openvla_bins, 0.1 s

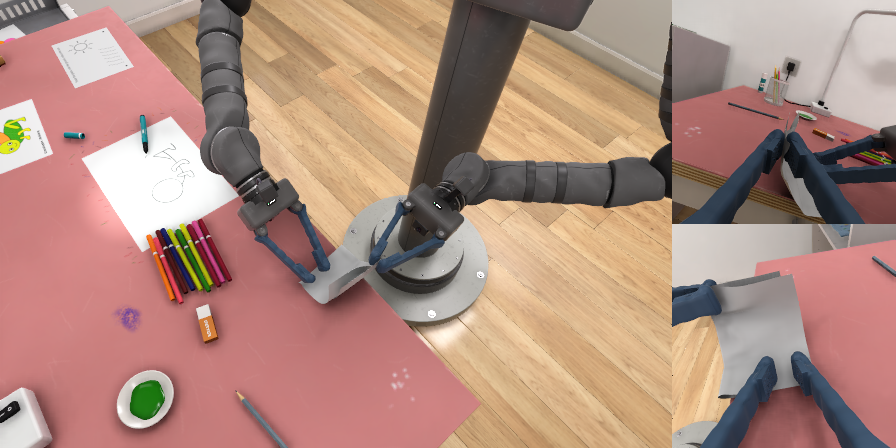R -38 81 758, 57 82 10, -74 56 -37, 18. L 73 60 710, -71 58 -39, -69 -67 27, 1. Camera 696, 1 -56 -83

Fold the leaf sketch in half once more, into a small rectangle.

128 128 128 128 128 128 37 125 126 128 118 138 124 0
